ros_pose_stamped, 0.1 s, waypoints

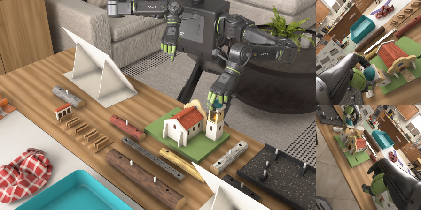R 366 55 980, 1 0 -100, 94 34 1, 22, tips 15 21 124, 15 73 125, 6 43 74, -10 40 66, -21 39 60. L 551 375 941, 0 1 -100, -98 17 0, 49, tips 15 -15 124, 23 -78 125, 6 -78 125, -10 -43 55, -22 -42 51. Base. Camera 1691 861 1789, -68 -46 -57, -56 83 0
right_pose: {position: {x: 0.3659, y: 0.0550, z: 0.9798}, orientation: {x: 0.573, y: 0.819, z: 0.005, w: 0.004}}
right_gripper: {position: 0.0218}
right_thumb: {thumb_x: 0.0146, thumb_y: 0.0211, thumb_z: 0.1242}
right_index: {index_x: 0.0150, index_y: 0.0728, index_z: 0.1254}
right_middle: {middle_x: 0.0065, middle_y: 0.0431, middle_z: 0.0740}
right_ring: {ring_x: -0.0098, ring_y: 0.0403, ring_z: 0.0657}
right_little: {little_x: -0.0213, little_y: 0.0393, little_z: 0.0595}
left_pose: {position: {x: 0.5509, y: 0.3754, z: 0.9410}, orientation: {x: -0.643, y: 0.766, z: 0.005, w: 0.004}}
left_gripper: {position: 0.0485}
left_thumb: {thumb_x: 0.0151, thumb_y: -0.0147, thumb_z: 0.1243}
left_index: {index_x: 0.0232, index_y: -0.0782, index_z: 0.1252}
left_middle: {middle_x: 0.0062, middle_y: -0.0783, middle_z: 0.1253}
left_ring: {ring_x: -0.0101, ring_y: -0.0435, ring_z: 0.0555}
left_little: {little_x: -0.0220, little_y: -0.0422, little_z: 0.0506}
base: {forward: 0.0000, left: 0.0000, turn_left: 0.000}

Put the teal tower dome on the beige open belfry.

right_pose: {position: {x: 0.3652, y: 0.0557, z: 0.9803}, orientation: {x: 0.574, y: 0.819, z: 0.000, w: 0.006}}
right_thumb: {thumb_x: 0.0146, thumb_y: 0.0205, thumb_z: 0.1242}
right_index: {index_x: 0.0150, index_y: 0.0733, index_z: 0.1254}
right_middle: {middle_x: 0.0065, middle_y: 0.0432, middle_z: 0.0742}
right_ring: {ring_x: -0.0098, ring_y: 0.0411, ring_z: 0.0648}
right_little: {little_x: -0.0211, little_y: 0.0393, little_z: 0.0596}
left_pose: {position: {x: 0.5513, y: 0.3770, z: 0.9407}, orientation: {x: -0.643, y: 0.766, z: 0.004, w: 0.004}}
left_gripper: {position: 0.0347}
left_thumb: {thumb_x: 0.0165, thumb_y: -0.0328, thumb_z: 0.1213}
left_index: {index_x: 0.0225, index_y: -0.0690, index_z: 0.1240}
left_middle: {middle_x: 0.0057, middle_y: -0.0702, middle_z: 0.1237}
left_ring: {ring_x: -0.0102, ring_y: -0.0437, ring_z: 0.0553}
left_little: {little_x: -0.0216, little_y: -0.0422, little_z: 0.0505}
base: {forward: 0.0003, left: 0.0000, turn_left: 0.000}
